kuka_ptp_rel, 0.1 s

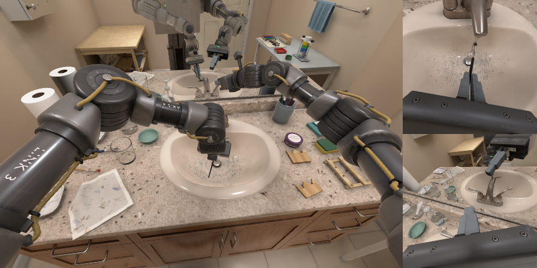R joints 78 24 -66 62 -37 -13 -104, 833 -136 1088, 75 47 -47, 53 -85 0, 0. L joints 96 -12 -116 84 -57 -22 -13, 574 -99 921, 50 -16 -85, -31 -95 0, 5. Torso joints 763. Base. Head -5 44. Camera 132 -7 1462, 71 -6 -70, -8 -100 0

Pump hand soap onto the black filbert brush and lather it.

R: GRIP(0.4)
L: PTP_REL {A1 0.03, A2 0.05, A3 0.07, A4 0.39, A5 -0.19, A6 -0.18, A7 0.31}
L: GRIP(0.0)
